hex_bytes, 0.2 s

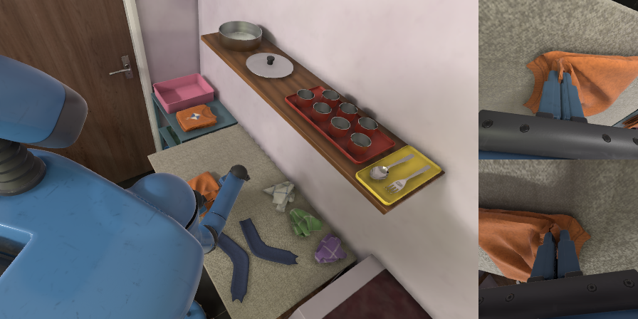R -2 1102 748, -29 94 15, 62 31 -72, 8. L -104 1102 674, 3 91 42, -62 -31 73, 5. Base. Camera 1147, 5 75 66, 100 -7 0

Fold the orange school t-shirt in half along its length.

806819809800800800E938147E480B800800800CA0800800800
